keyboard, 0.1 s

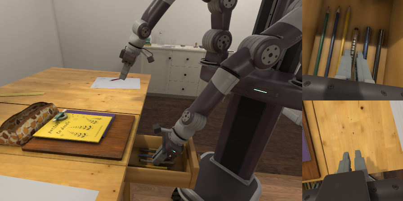R -119 230 738, -36 93 5, 7 -2 100, 13. L 47 474 467, -49 87 4, 7 0 100, 13. Camera 492, 2 43 90, 100 -6 0

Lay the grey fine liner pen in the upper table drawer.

L> r15
